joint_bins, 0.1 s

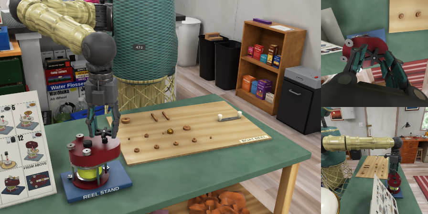R joints 105 21 72 68 -73 -84 -133, 928 -80 177, 0 0 -100, 7 100 0, 48. Torso joints 550. Camera 1755 49 631, -91 3 -42, 3 100 2

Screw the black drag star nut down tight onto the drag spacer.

128 128 128 129 128 129 128 86 128
